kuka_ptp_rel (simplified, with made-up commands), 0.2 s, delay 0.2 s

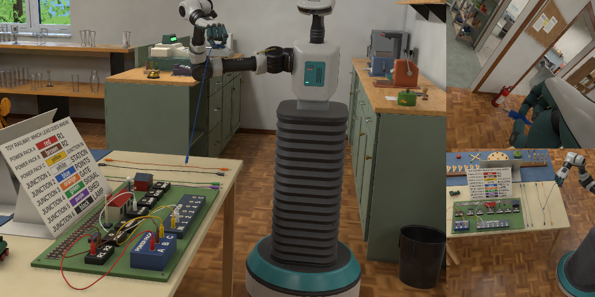R joints 61 71 103 115 -92 -13, 430 -357 1255, 24 31 -92, 57 72 39, 0, tips 19 35 106, 19 56 108, 6 45 63, -10 43 56, -22 42 51. Torso joints 294. Base. Camera 2427 27 1416, -95 -17 -26, -19 98 2

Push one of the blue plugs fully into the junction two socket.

PTP_REL {A1 0.76, A2 -0.11, A3 1.42, A4 0.15, A5 0.07, A6 1.82}
GRIP(0.0)
